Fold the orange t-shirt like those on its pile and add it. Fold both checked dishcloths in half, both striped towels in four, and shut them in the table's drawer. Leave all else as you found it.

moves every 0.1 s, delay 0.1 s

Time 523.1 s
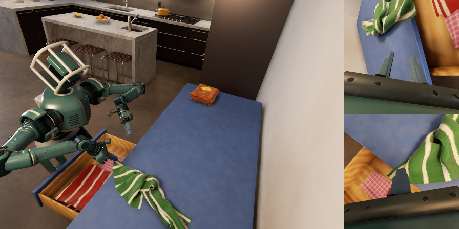C534 R449706441560575528543500410000e356656381 L459701481533563430473577557035e463679590

R492472478500508498523e474499498 L487519483496502498500
R494472477500509498500e478500499 L487518483496502498500
R496472475501509499519 L488518482497502499500
R498473473501510499500 L488518481497502499500
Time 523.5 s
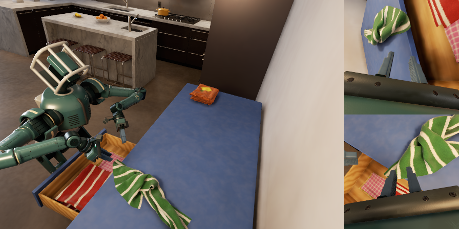C534 R445693431565573522533500405027e345656380 L453709473532558425477582553035e464687584

R499474473500510499513 L487518481496502498500
R500475474500509499500 L488516483496502498500
R501478477500508499506 L490514485497502499500
R501483481500506499500 L492511487498502499500
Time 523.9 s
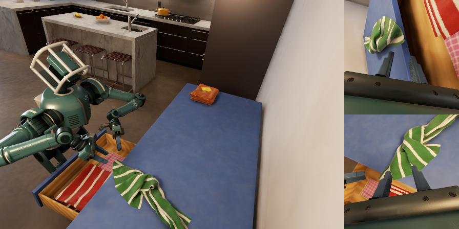C534 R444682419569572513519500402049e339657381 L448716466531553421480585549035e464696577

R501488486500505499500 L494508491
R501494492 L497504495
hold
hold
